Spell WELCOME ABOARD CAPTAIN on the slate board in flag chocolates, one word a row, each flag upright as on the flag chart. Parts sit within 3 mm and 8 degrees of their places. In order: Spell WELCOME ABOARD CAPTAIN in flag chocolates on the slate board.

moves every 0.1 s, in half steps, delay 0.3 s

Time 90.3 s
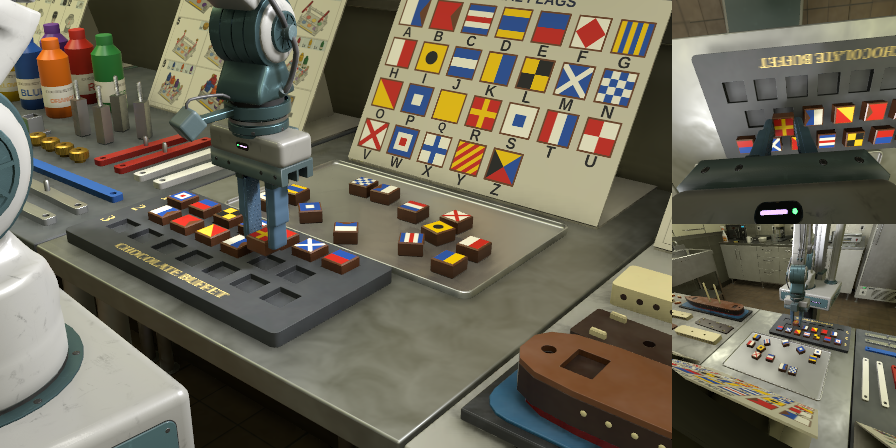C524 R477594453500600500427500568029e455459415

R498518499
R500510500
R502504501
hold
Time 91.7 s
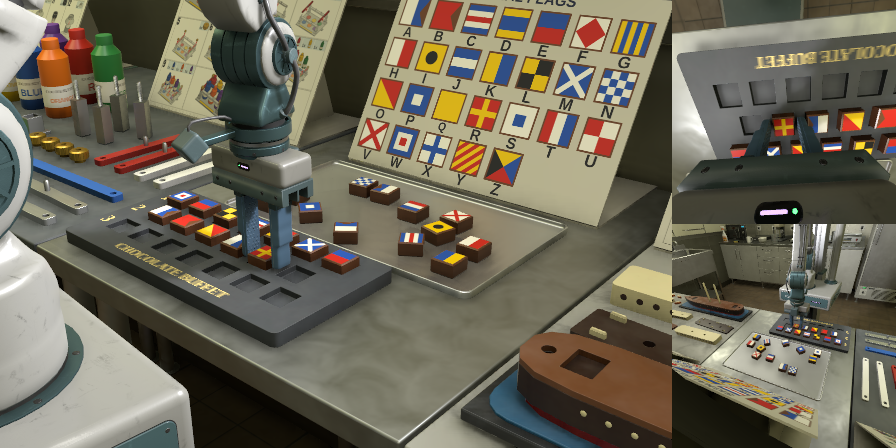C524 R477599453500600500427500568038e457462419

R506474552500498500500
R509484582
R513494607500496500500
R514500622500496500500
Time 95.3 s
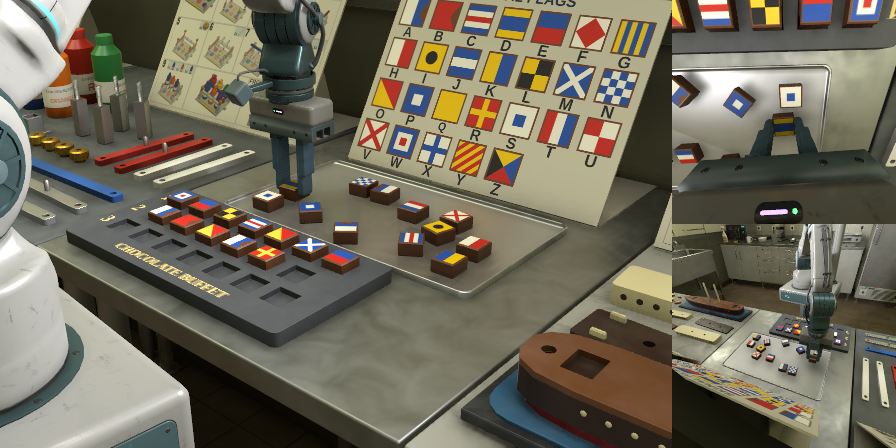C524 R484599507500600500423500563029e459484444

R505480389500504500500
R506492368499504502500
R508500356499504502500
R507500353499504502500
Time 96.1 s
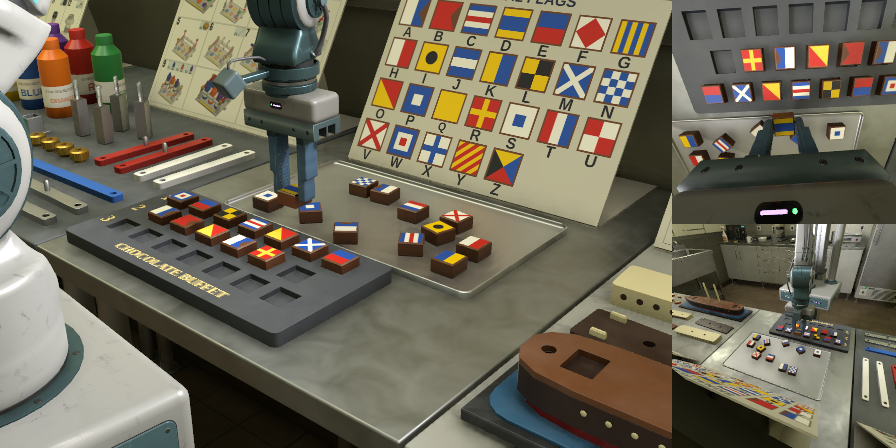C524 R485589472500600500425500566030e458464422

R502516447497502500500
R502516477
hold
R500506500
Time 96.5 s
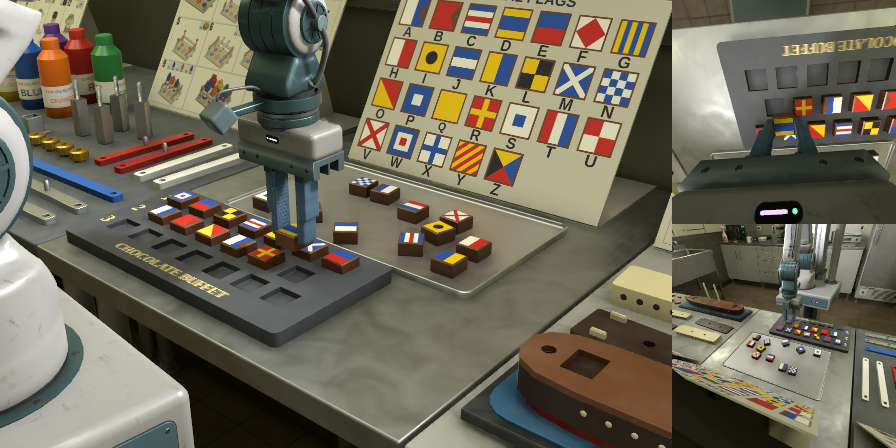C524 R486591448500600501426500568029e458458411

hold
hold
hold
R500508500
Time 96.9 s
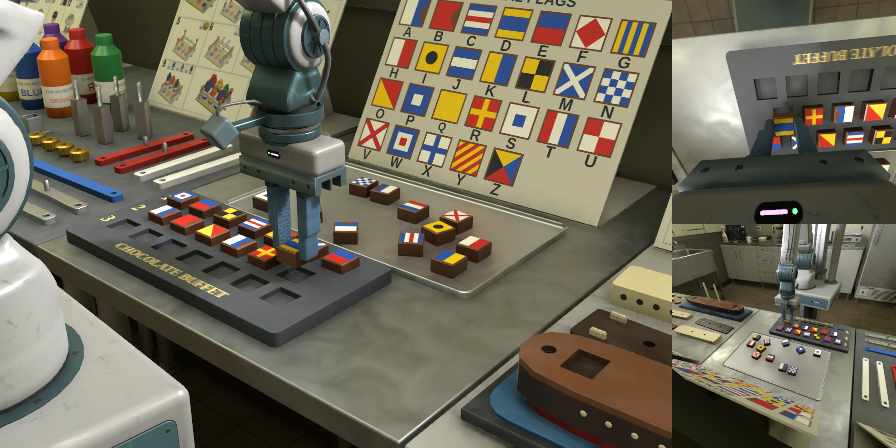C524 R486593445500600500427500568029e459458411

R500518500
R500526500
R500524500
R500518497
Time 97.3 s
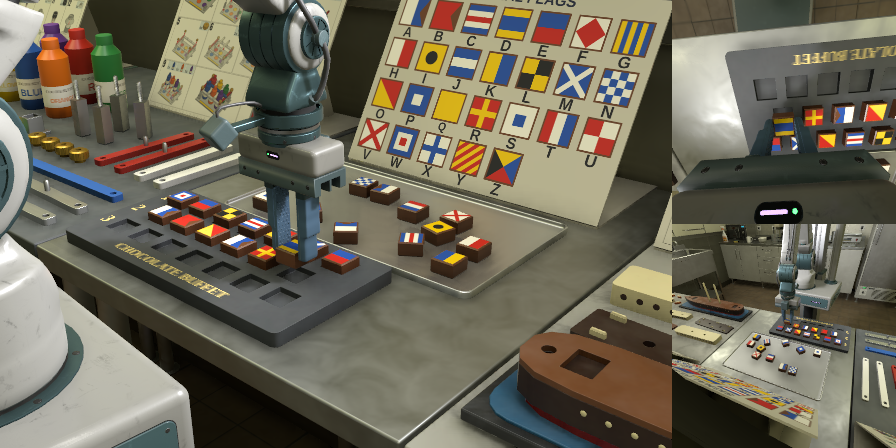C524 R486594445500600500427500568029e459459411

R500510500
R500506500
hold
hold
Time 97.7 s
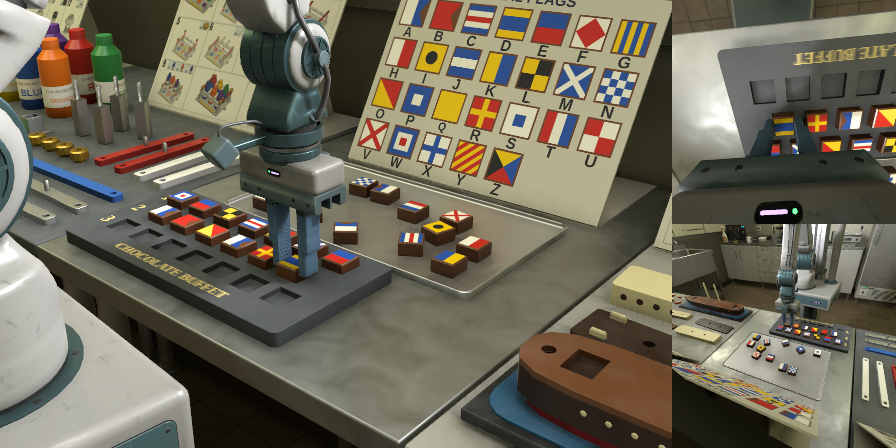C524 R486599445500600500427500568029e462461415

R500502500500502500510
R500502500500502500509
hold
hold
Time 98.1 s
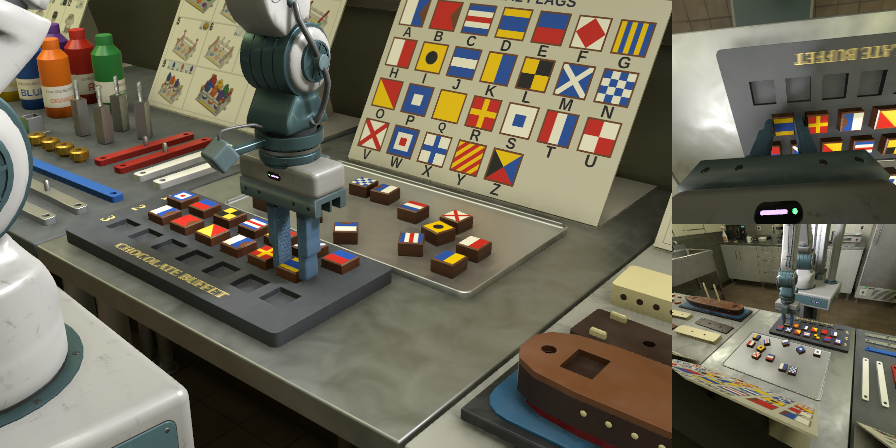C524 R486599445500600500427500568029e462461415

R500494500
R500486500
R502476501
R504470501500502500500
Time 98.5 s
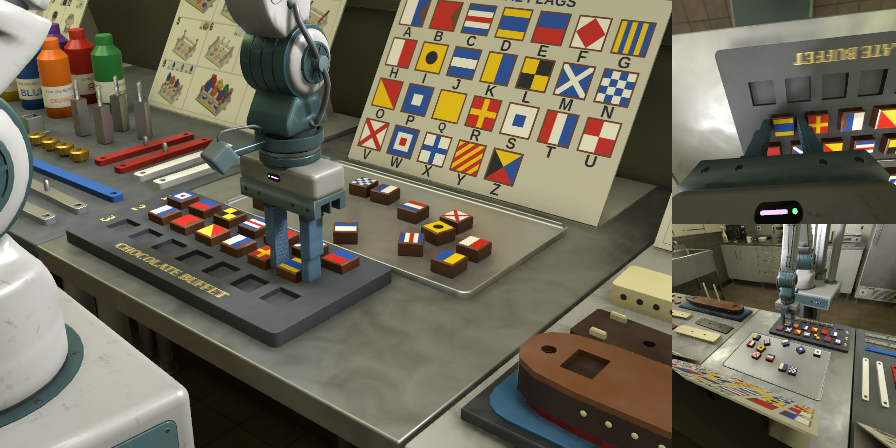C524 R486599445500600500427500569038e462462415

R519468512500514500500
R541474526500534500500
R566484542500556500500
R586494552500574500500
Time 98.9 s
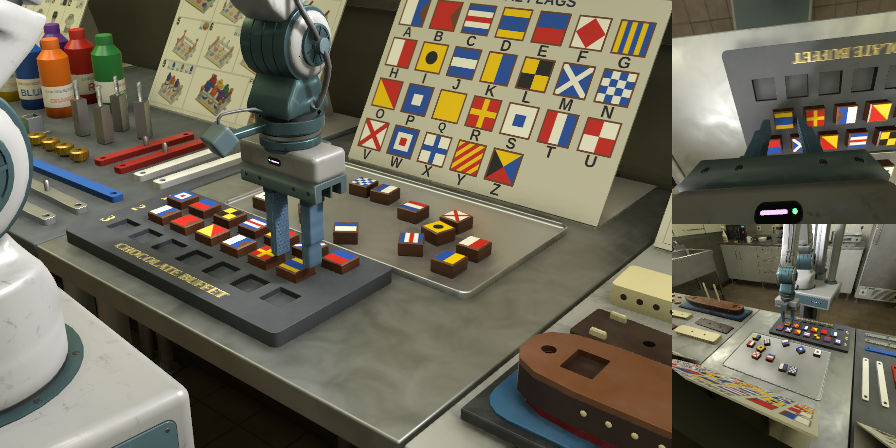C524 R486594445500600500428500570038e460459412

R597502560500582500500
R601506563500584500500
R593510557501576498500
R575514546501564498500
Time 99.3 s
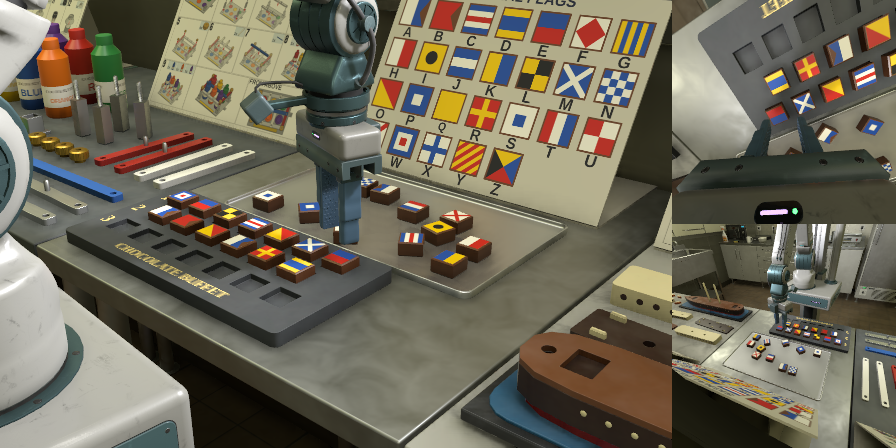C524 R500591454500600500463500593038e462462416

R552516531501544498500
R525516516501522498500
R508512506
R500506500
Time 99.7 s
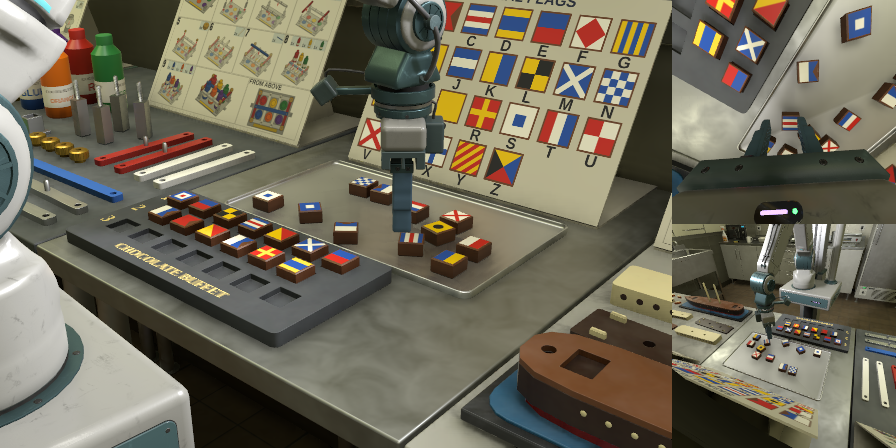C524 R518594464500600499512501599038e468472427

R500502500502500501500
hold
hold
hold
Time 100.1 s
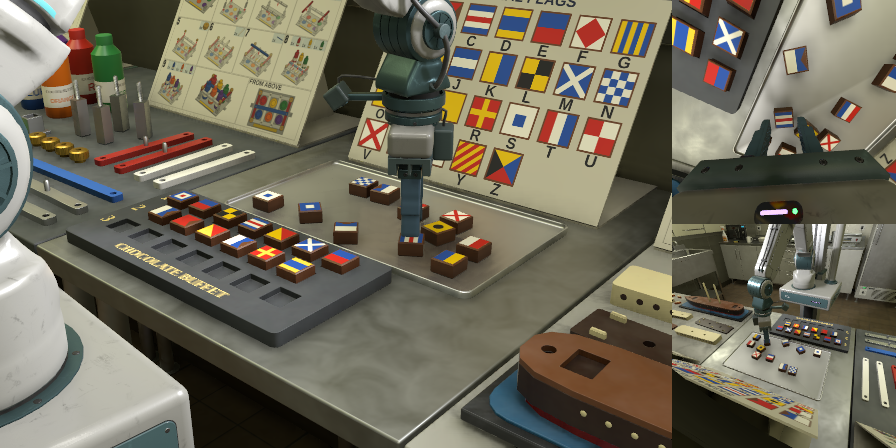C524 R519596466500600500517500598038e469475429

R501514498
R501524498
R500530500
R500524500
R500514500
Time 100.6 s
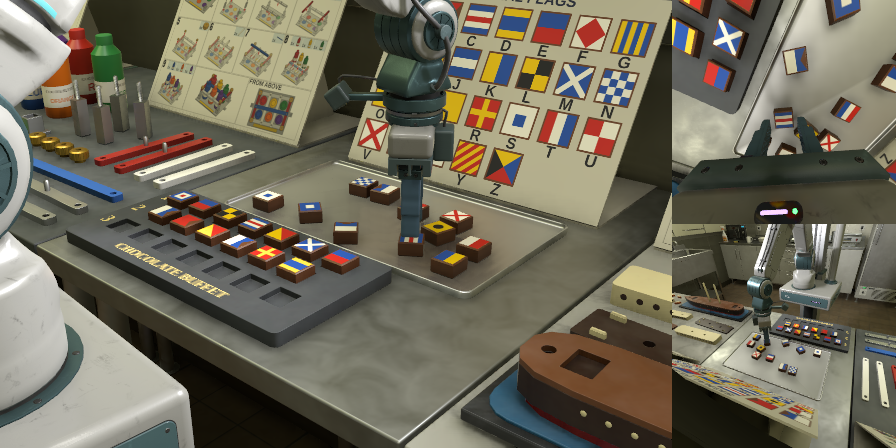C524 R519597466500600500518500598038e470475429

hold
hold
R500500500500500500462
R500500500
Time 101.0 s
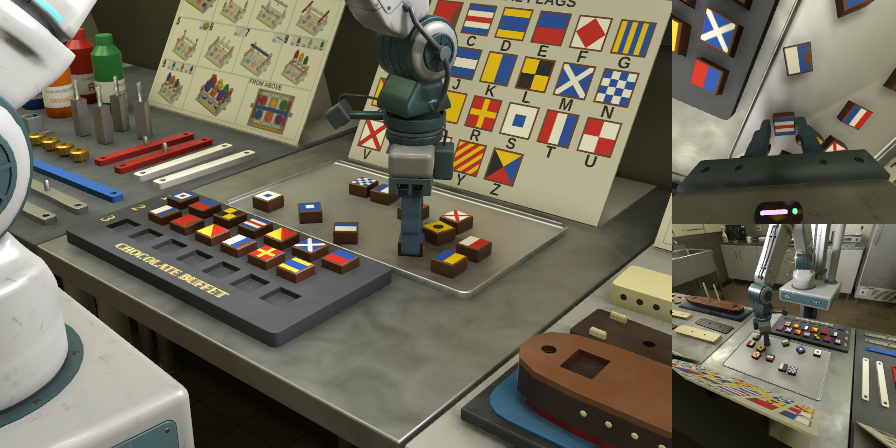C524 R520602466499600500518500598038e472478431

hold
hold
hold
hold
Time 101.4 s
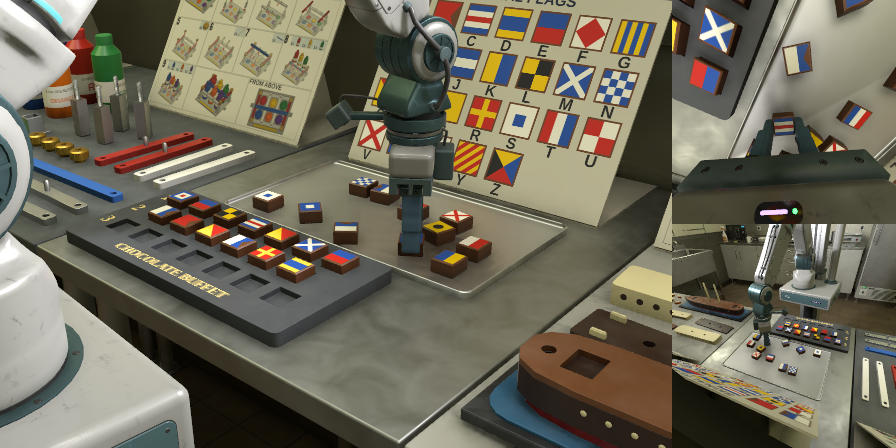C524 R520601466499600500518500598029e472478431

R500484500
R500468500
R497454500
R487450500500496500500
R461454506498488499500
R426464512498476499500
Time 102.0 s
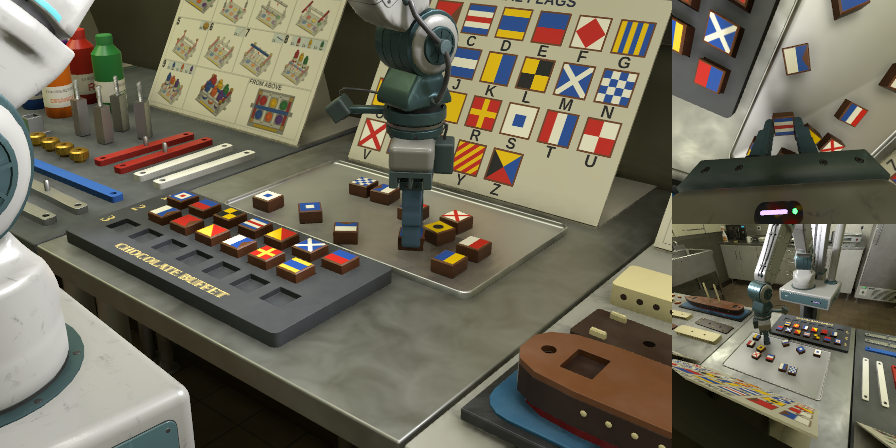C524 R520599466500600500518500598029e471476430

R391482519500466500500
R372494522500460500500
R362500522499456502500
R359500522499454502500
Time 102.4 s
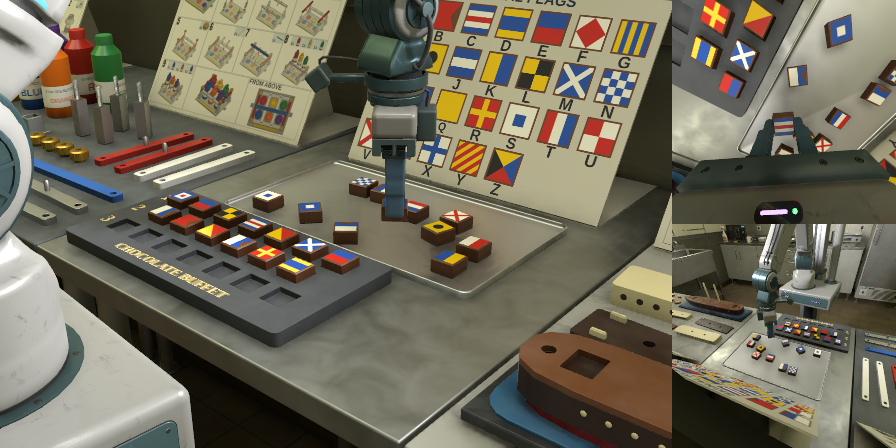C524 R512590467500600500509500600029e464470427

R359500522499454502500
R360500523500456500500
R360498523500456500500
R358500524502454501500
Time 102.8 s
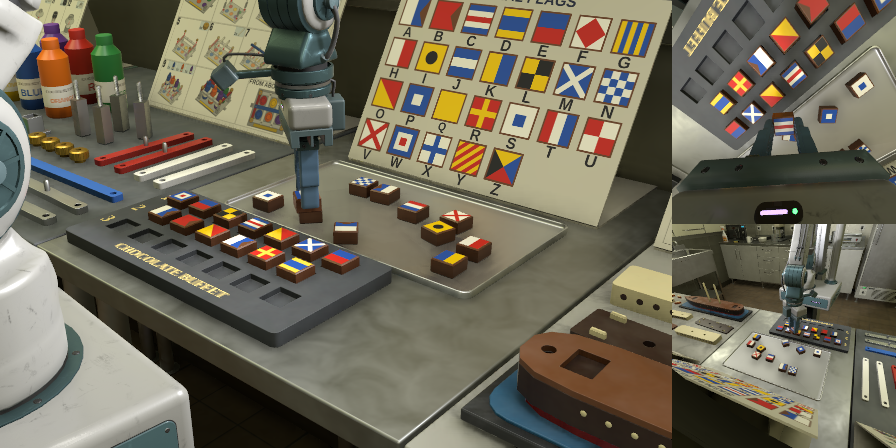C524 R485589471500600500480500598029e452464425

R359504522500454503500
R364508521499456502500
R384512518500464500500
R409514515500472500500
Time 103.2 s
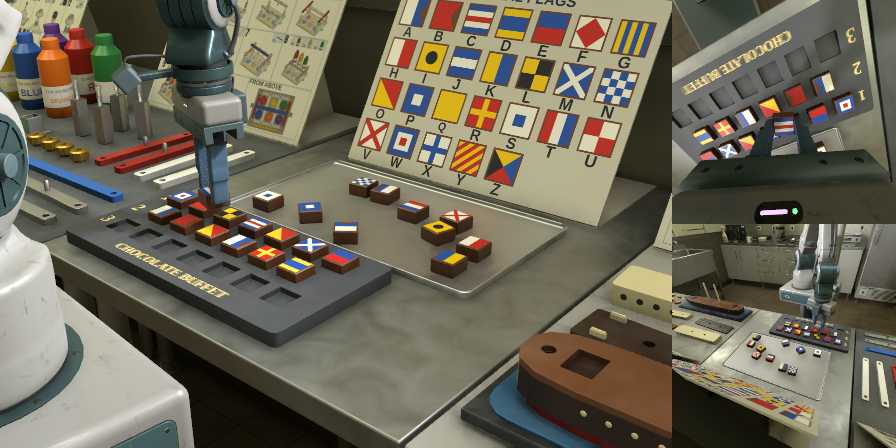C524 R457589476500600500450500587029e440461425

R448516509500484500500
R479514504
R497510500502498501500
R500506500
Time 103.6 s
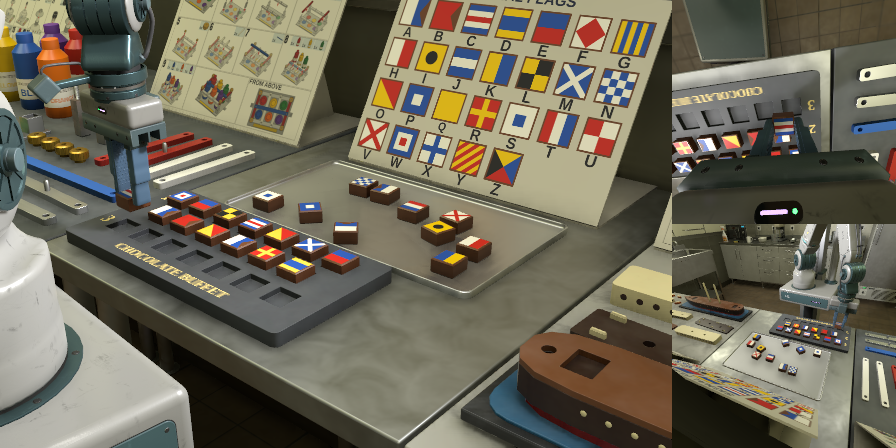C524 R433591480500600500429500571029e431462427

hold
R500500500
hold
hold
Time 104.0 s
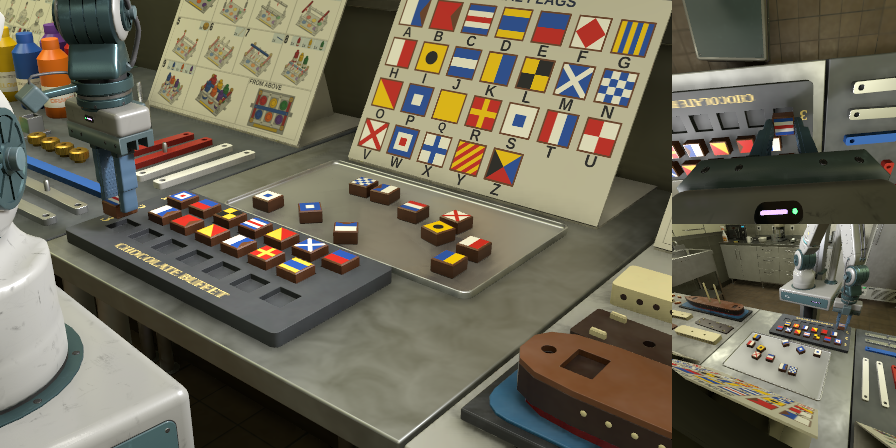C524 R431593480500600500427500568029e430463429

hold
hold
R503508500
R503518500
R503524500
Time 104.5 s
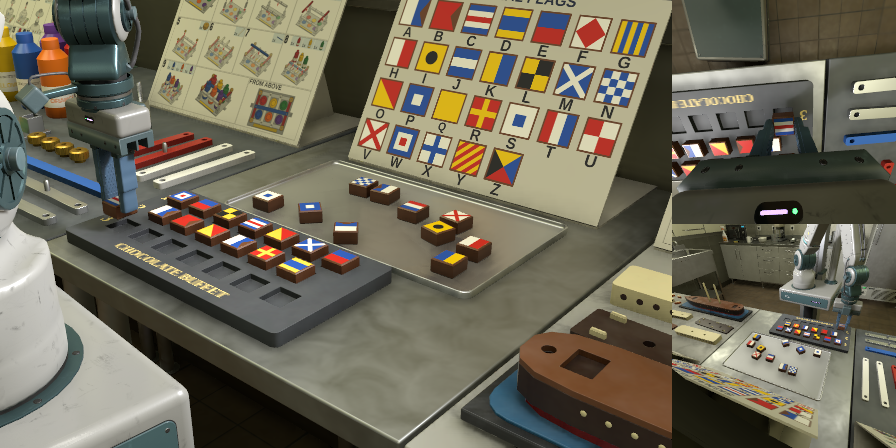C524 R431593480500600500427500568029e430463429

R500524500
R500518500
R500512500
hold
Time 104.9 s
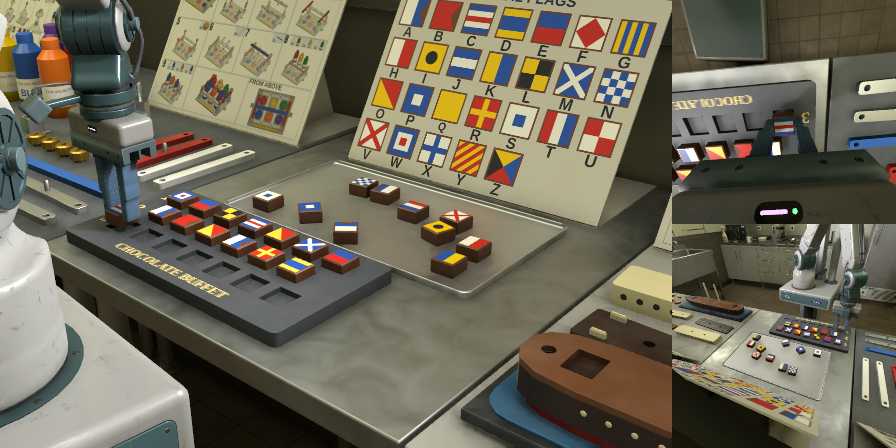C524 R431597480500600500427500568029e430465431

hold
hold
R500500500500500500510
R500500500500500500509
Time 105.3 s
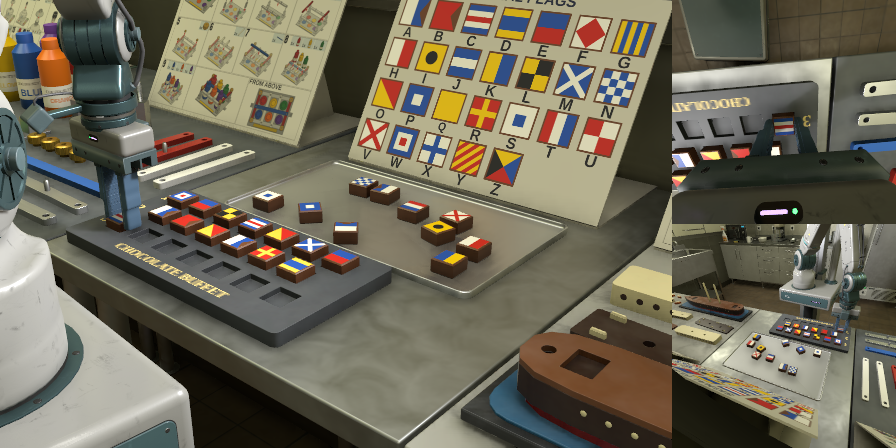C524 R431599480500600500427500568029e430467433

hold
hold
R500494500
R500486500
R501476498500502500500
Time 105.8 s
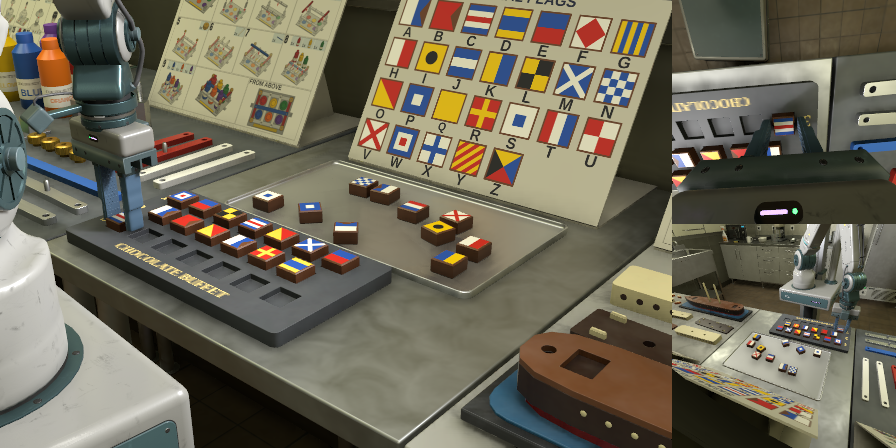C524 R431599480500600500427500568038e430467433

R504468501
R522468507500512500500
R555474516500526500500
R588484526500544500500
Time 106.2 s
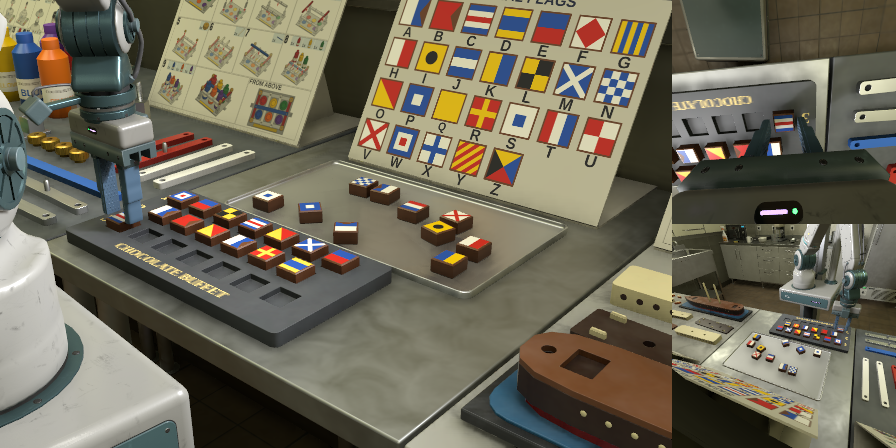C524 R431596480500600500427500569038e430465431

R614492535499556502500
R627498540500562500500
R634502540500564500500
R633500539500566500500
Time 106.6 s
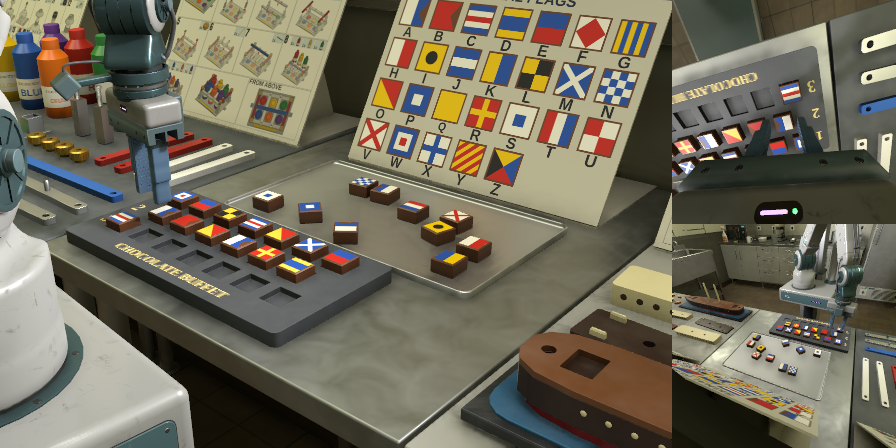C524 R444591484500600500444500583038e433464429

R632500541500566500500
R632500541501566498500
R632500541501564498500
R632502541501564498500
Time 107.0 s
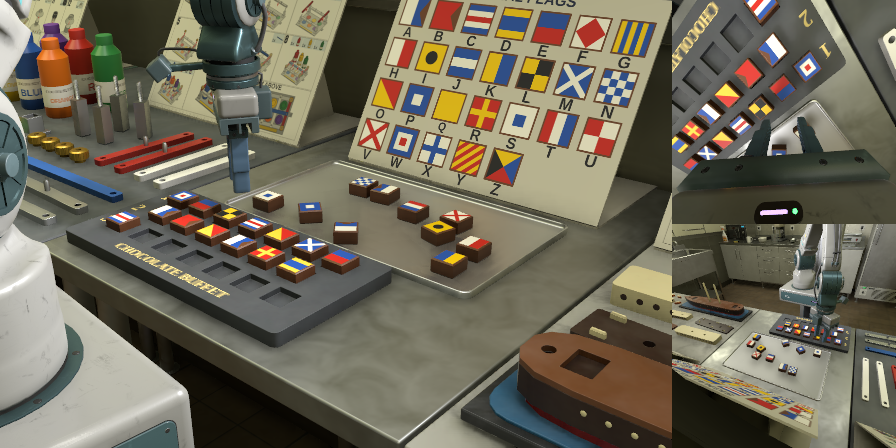C524 R470591492499600500486500599038e443470435

R632506541500564500500
R618510536500560500500
R597514530503548500500
R564516521503532500500
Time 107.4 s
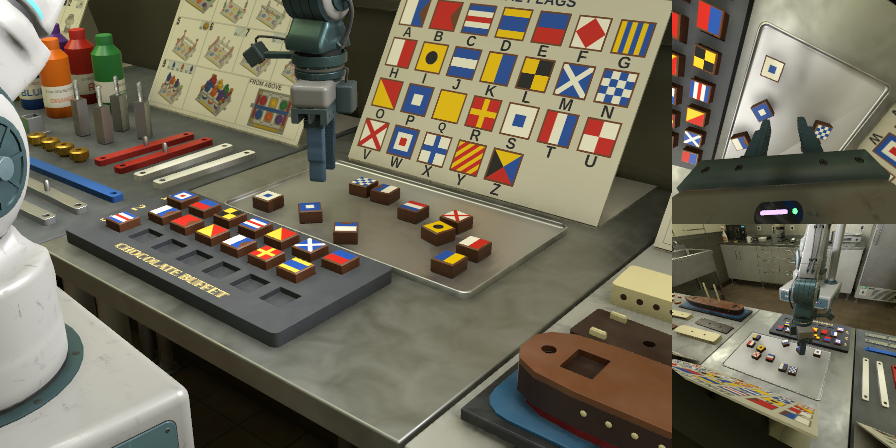C524 R497591501500600499531501595038e452480443

R533516510501516498500
R510512503
R500506500
R500502500
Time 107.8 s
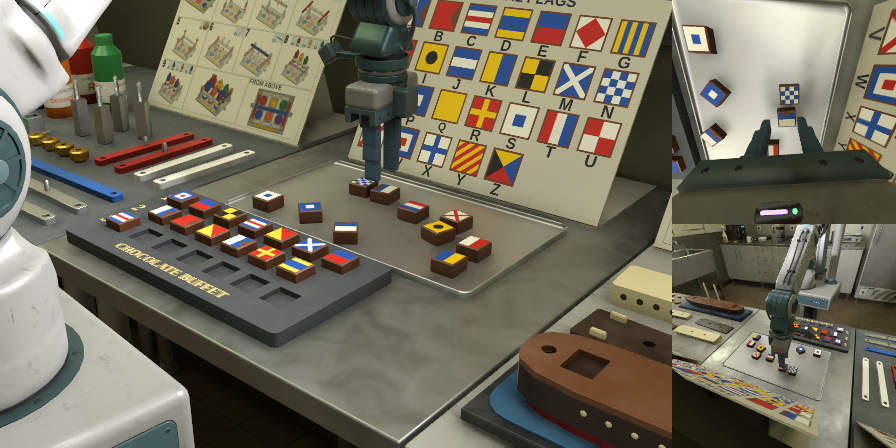C524 R514594506499600500558501581038e462493449

R500502500
hold
hold
hold
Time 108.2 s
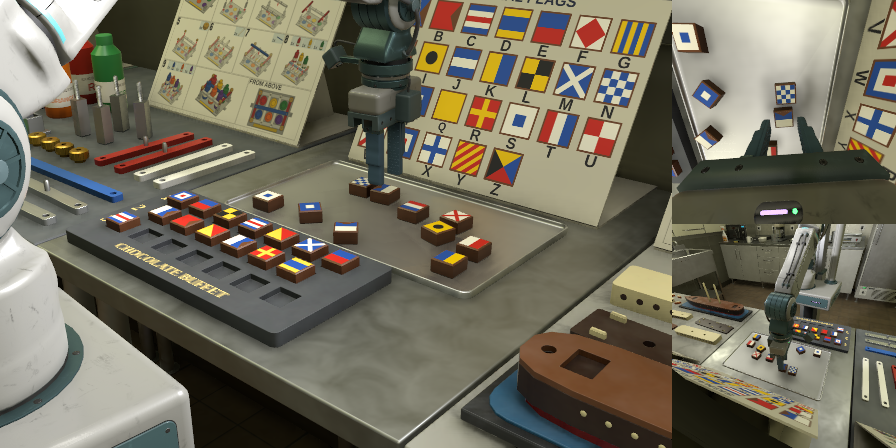C524 R515596506500600500559500581038e463495449

R500512500500502500500
R500524500
R500530500
R500524500
hold
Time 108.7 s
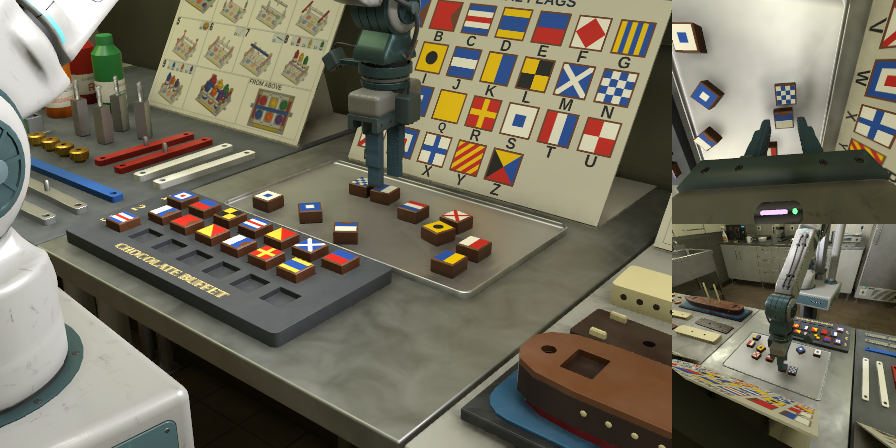C524 R515597506500600500560500580038e463495450

R500504500
hold
R501500498500500500462
hold
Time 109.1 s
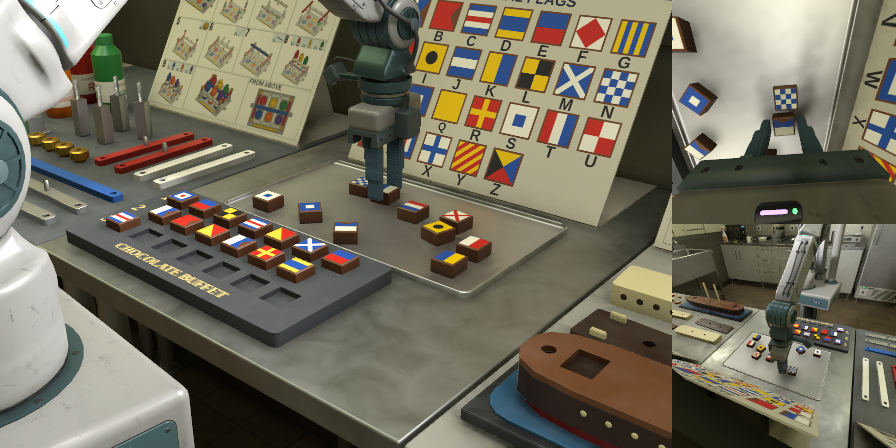C524 R515601506500600500560500580038e464498451

hold
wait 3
R500486500
R500470500
R498452499500498500500
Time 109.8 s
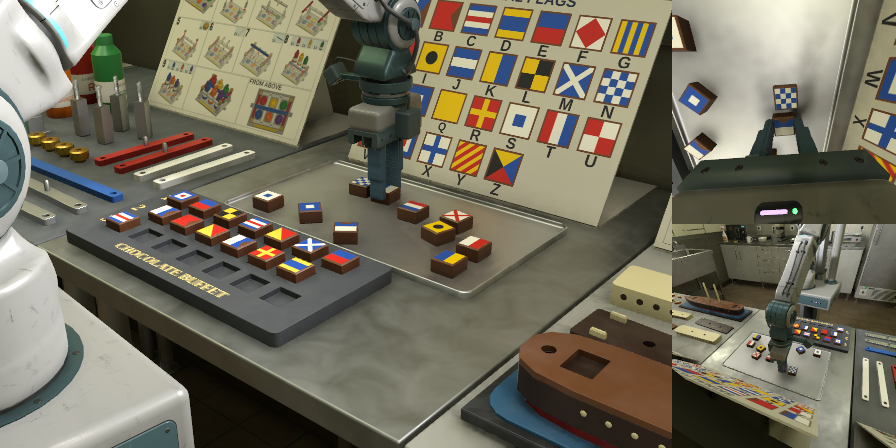C524 R515601506500600500560500580029e464498451

R492448497500492500500
R477454490500474500500
R457466481500452500500
R439480472500430500500
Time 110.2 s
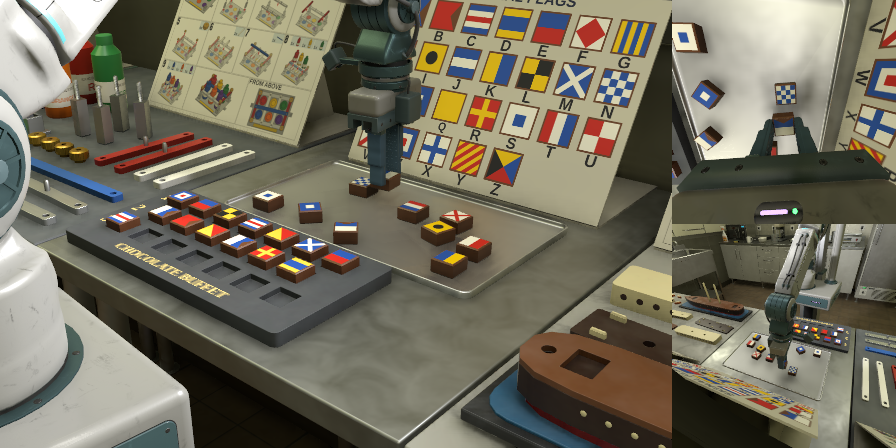C524 R515595506500600500559500581029e463495449

R425492467499416502500
R419500465497408500500
R420500463497408500500
R420500463500408500500
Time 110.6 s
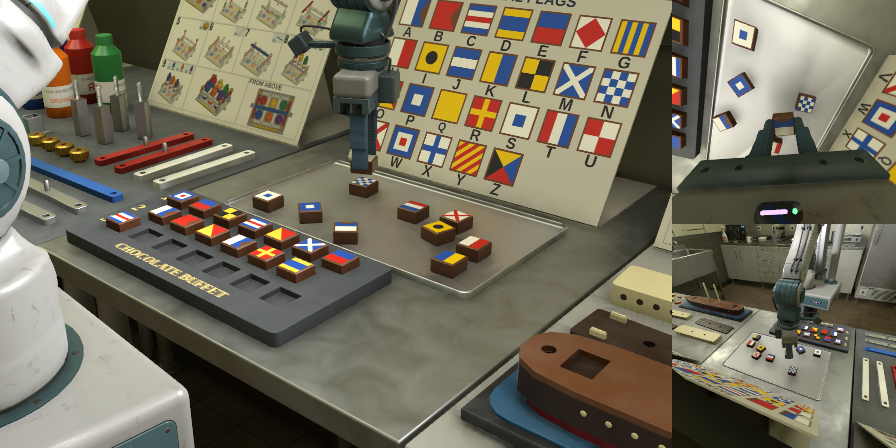C524 R505589502500600501525499597029e459485444

R420500463499408502500
R420500463499408502500
R420500463497408500500
R420500463500408500500
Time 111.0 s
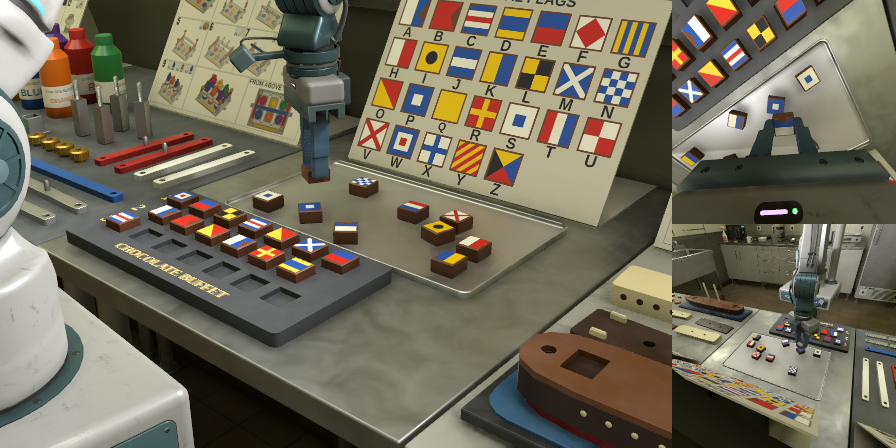C524 R489589494500600500462500592029e456475437

R419500465500408500500
R419498465500408500500
R419498465498408499500
R420500463499408502500
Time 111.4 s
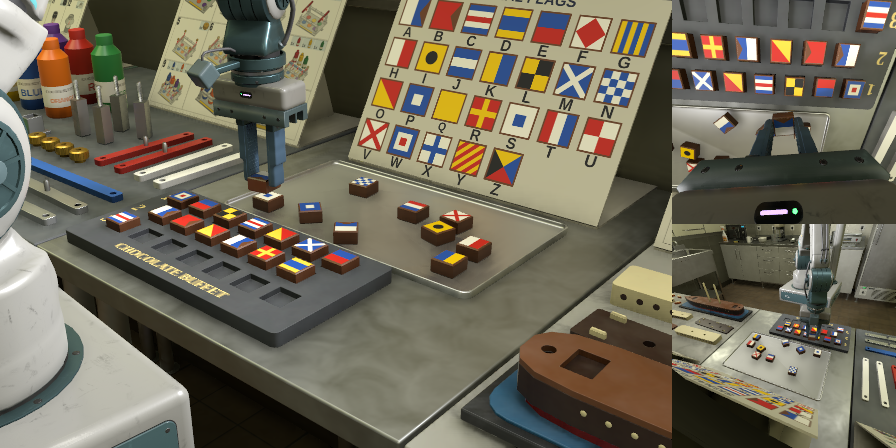C524 R473589487500600500413500550029e453468430

R420502463499408502500
R420504463500408500500e483484482
R422506464500410500500e481488488
R433510470500424500500
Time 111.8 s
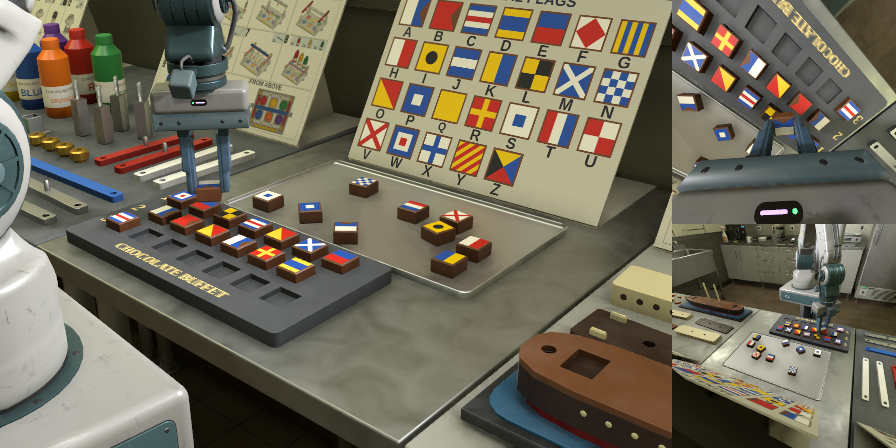C524 R457589480500600500401500487029e450463425

R450514477499442502500
R470516487499466502500
R486516495500484500500
R498512499
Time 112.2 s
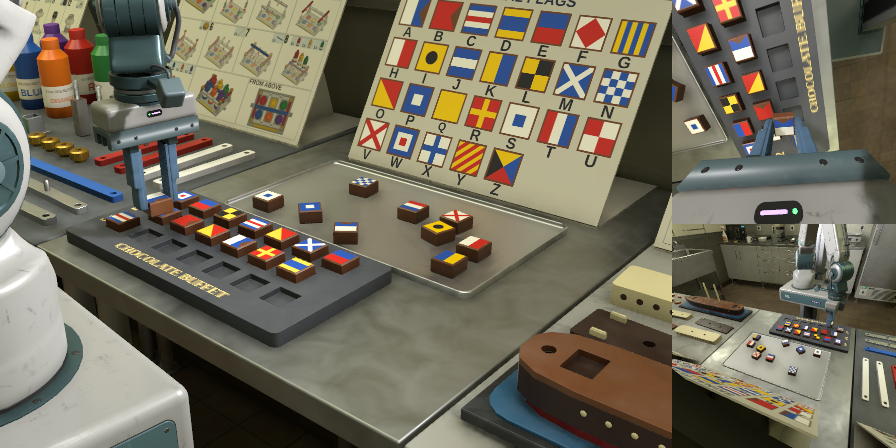C524 R442590473500600500424500435029e447461422

hold
hold
hold
hold
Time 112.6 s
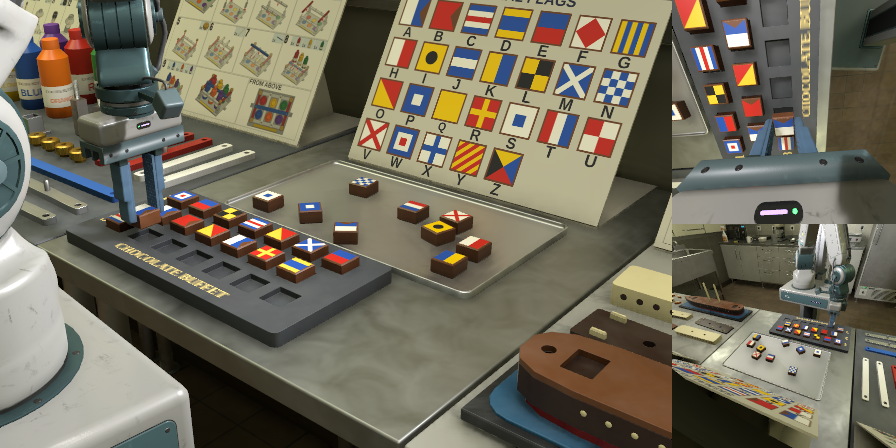C524 R440593472500600500432500427029e447462424

R500508500
R500518500500502500500
R500526500
R501524498
R501518498
R500510500
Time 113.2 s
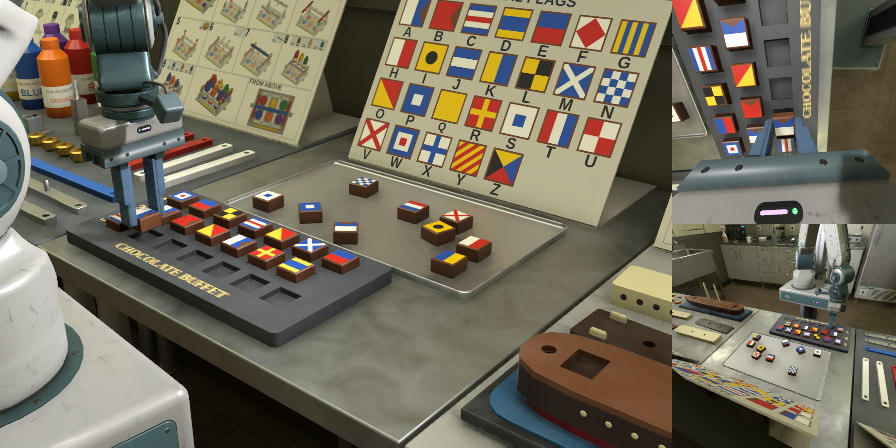C524 R440595472500600500431500427029e447463425

hold
R500502500
hold
hold
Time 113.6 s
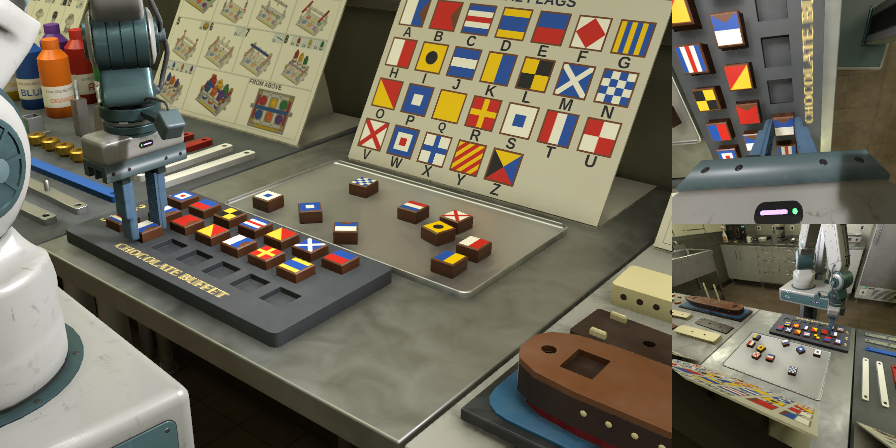C524 R440599472500600500431500428029e447465428

R500500500500500500510
R500500500500500500509
hold
hold
R500494500
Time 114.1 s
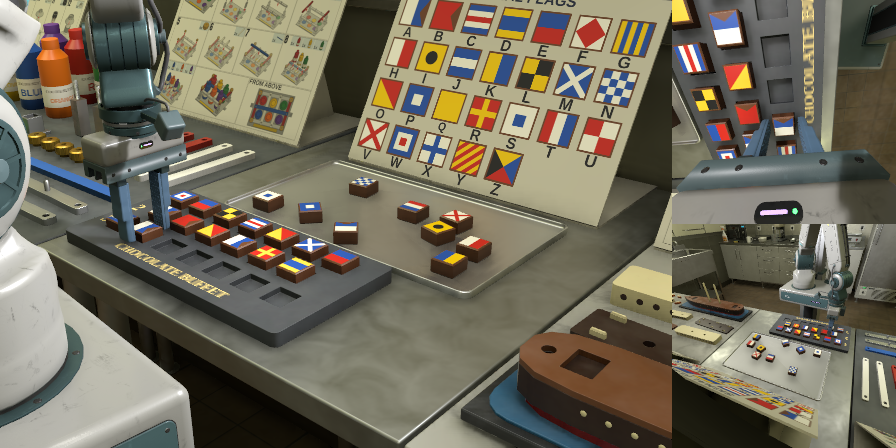C524 R440599472500600500431500428038e447465428

R501486498
R501476498
R503470500
R521470508500508500500
R547476517500520500500
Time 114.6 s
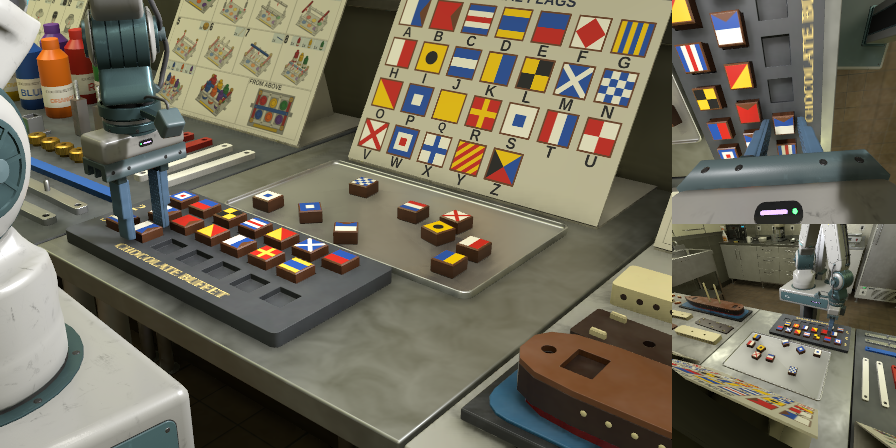C524 R440598472500600500431500428038e447464427

R576484529500532500500
R597492537500540500500
R610498543500546500500
R617502545500548500500
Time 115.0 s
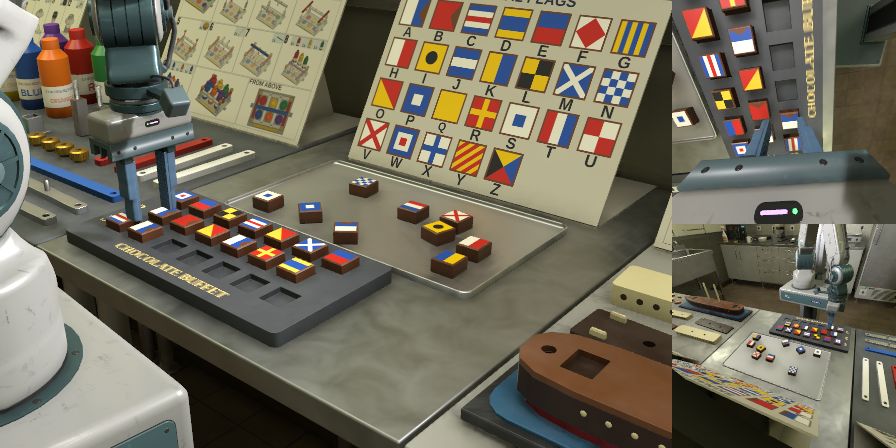C524 R444592474500600500427500432038e449462423

R617502545500548500500
R615504543500548500500
R604510538500542500500
R586516532501536498500
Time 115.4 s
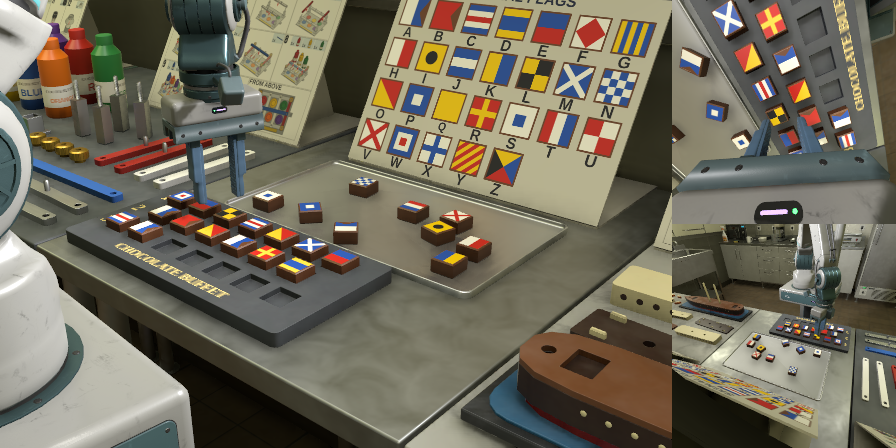C524 R465591482500600500410500457038e457466425

R556516522501524498500
R529516512501512498500
R509512504
R502508501
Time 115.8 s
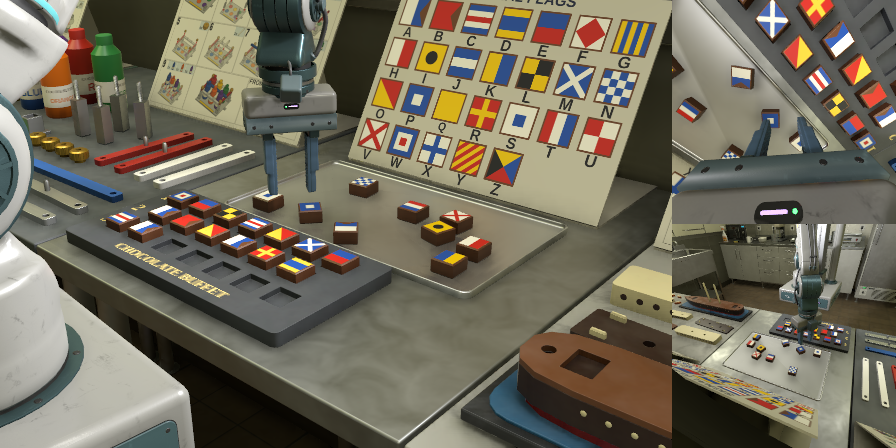C524 R486593490500600500401500486038e466473430

R500502500500500500500
hold
hold
hold
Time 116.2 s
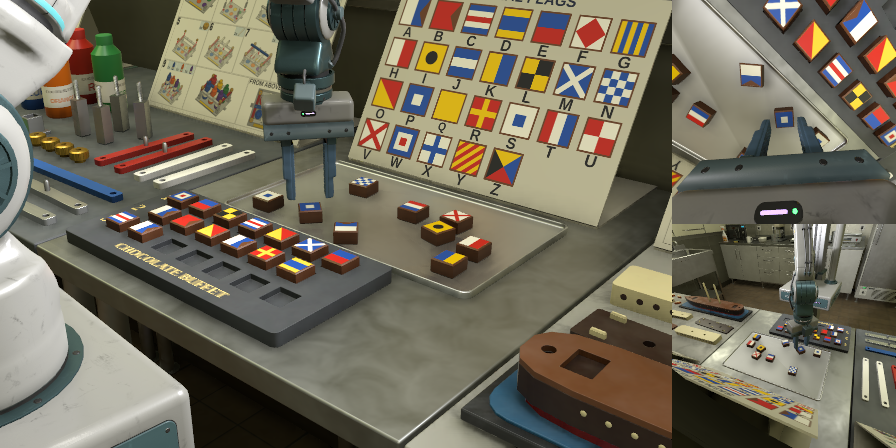C524 R489596491500600500400500491038e467476432

R498512499
R498524499
R498530499
R500524500
hold
